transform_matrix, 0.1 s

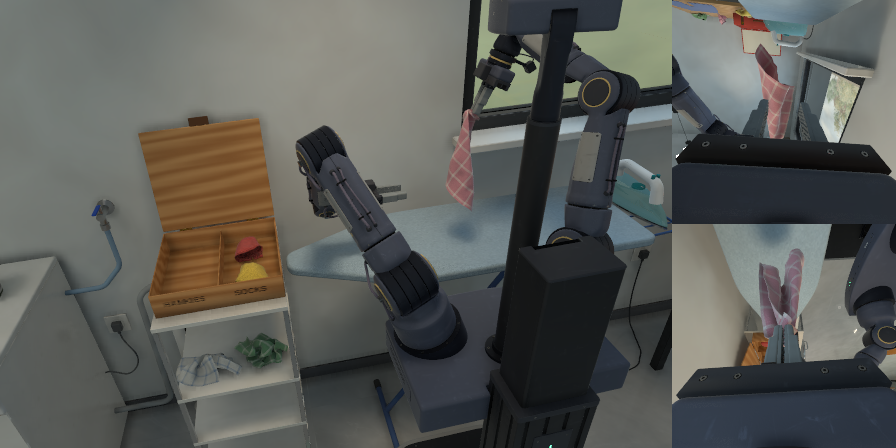R 464 -126 1298, 1 40 -91, -100 -4 -3, 2. L 474 86 1077, 3 -100 -3, 100 3 1, 40. Base. Camera -699 456 1745, 84 -13 -53, -19 -98 -7
right matrix: 0.044 -0.999 0.013 0.464 -0.914 -0.035 0.403 -0.126 -0.403 -0.030 -0.915 1.298; gripper: 0.002
left matrix: 0.005 1.000 0.026 0.474 0.034 0.026 -0.999 0.086 -0.999 0.006 -0.034 1.077; gripper: 0.040
base: 0.000 0.000 0.000

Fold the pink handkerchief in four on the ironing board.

right matrix: 0.170 -0.985 -0.022 0.463 -0.915 -0.166 0.367 -0.127 -0.366 -0.042 -0.930 1.293; gripper: 0.000
left matrix: 0.004 1.000 0.026 0.475 0.034 0.026 -0.999 0.081 -0.999 0.005 -0.034 1.075
